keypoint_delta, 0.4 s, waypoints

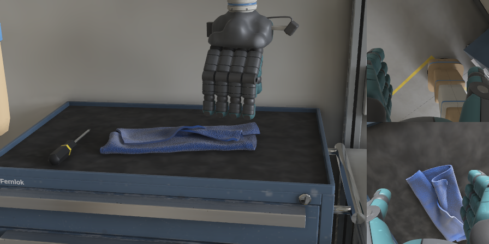R 119 305 1078, 2 100 0, -43 1 -90, 150, tips 0 -90 180, 43 87 184, 14 87 184, -14 87 184, -43 87 184. L -932 309 861, 0 100 0, 82 0 57, 156, tips 0 97 180, 43 -93 183, 14 -93 183, -14 -93 183, -43 -93 183. Camera 407, -1 32 95, 100 3 0

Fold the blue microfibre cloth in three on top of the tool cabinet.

R500499502504501471497500526t500512500i500488500m500488500r500488500l500488500 L500500500
